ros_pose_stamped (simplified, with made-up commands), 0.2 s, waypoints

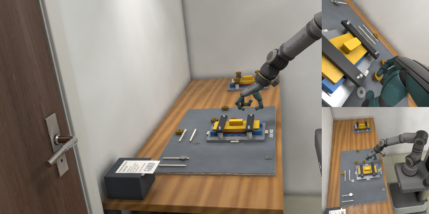R 401 -103 825, 1 1 -100, 100 0 1, 23, tips 13 15 90, 13 64 91, 5 37 63. Base. Camera 285 1287 1338, 30 -90 -31, -95 -27 -14
pose: {position: {x: 0.4013, y: -0.1032, z: 0.8253}, orientation: {x: -0.708, y: -0.707, z: -0.007, w: 0.003}}
gripper: {position: 0.0230}
thumb: {thumb_x: 0.0131, thumb_y: 0.0149, thumb_z: 0.0901}
index: {index_x: 0.0134, index_y: 0.0645, index_z: 0.0910}
middle: {middle_x: 0.0051, middle_y: 0.0365, middle_z: 0.0628}
base: {forward: 0.0000, left: 0.0000, turn_left: 0.000}

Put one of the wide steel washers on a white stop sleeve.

pose: {position: {x: 0.4022, y: -0.1107, z: 0.8178}, orientation: {x: -0.708, y: -0.707, z: -0.002, w: 0.001}}
gripper: {position: 0.0112}
thumb: {thumb_x: 0.0136, thumb_y: 0.0232, thumb_z: 0.0891}
index: {index_x: 0.0149, index_y: 0.0542, index_z: 0.0889}
middle: {middle_x: 0.0051, middle_y: 0.0365, middle_z: 0.0603}
base: {forward: -0.0001, left: -0.0001, turn_left: 0.000}
